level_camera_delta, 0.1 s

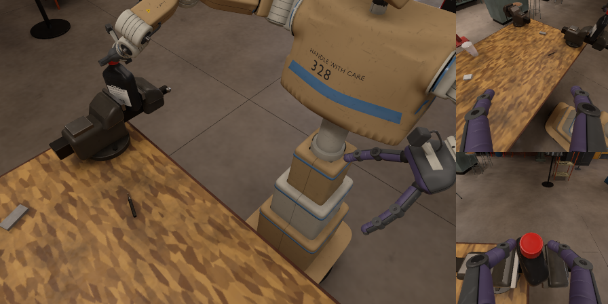R -408 618 951, -56 60 57, 71 0 71, 53, tips 0 -35 146, 0 34 147. L 235 463 300, -73 68 4, 5 -1 100, 126, tips 0 75 146, 0 -74 147. Camera 962, 0 77 64, 100 0 0

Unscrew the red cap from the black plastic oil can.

R501501499500500500501t500499500i500499500 L500500500500500500500t500500500i500500500
